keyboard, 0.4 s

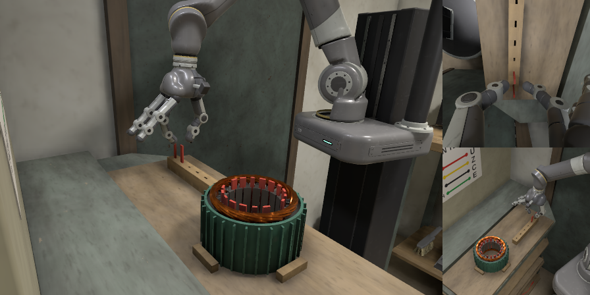R -101 232 762, -6 100 -4, -81 -7 -58, 25, tips 0 -26 176, 30 125 157, 0 23 178, -30 125 157. Camera 363, 1 33 95, 100 -3 0

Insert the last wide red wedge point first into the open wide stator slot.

> f2 w1 x3 thumb 0 4 0 middle 0 -3 0
